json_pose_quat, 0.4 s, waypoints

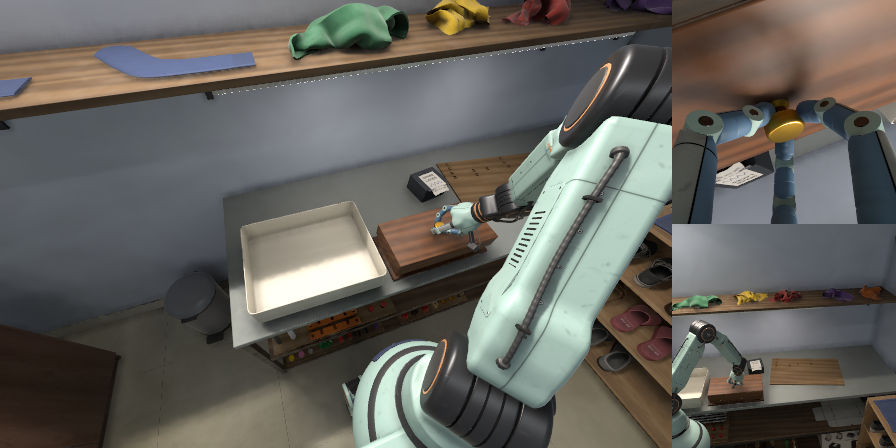R 382 -292 119, 42 21 -88, 60 66 44, 24, tips 0 -17 145, 17 11 146, -19 12 146. Base. Head -18 53. Camera 39 186 765, 57 -19 -80, -32 -95 0
{"arm": {"position": [0.382, -0.292, 0.119], "rotation": [0.159, 0.368, 0.898, 0.182], "gripper": 0.024, "thumb": [0.000, -0.017, 0.145], "index": [0.017, 0.011, 0.146], "middle": [-0.019, 0.012, 0.146]}, "base": [0.000, 0.000, 0.000], "head": [-0.323, 0.921]}

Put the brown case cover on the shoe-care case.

{"arm": {"position": [0.381, -0.292, 0.109], "gripper": 0.009, "thumb": [-0.001, -0.001, 0.138], "index": [-0.013, -0.002, 0.126], "middle": [0.013, -0.003, 0.124]}}
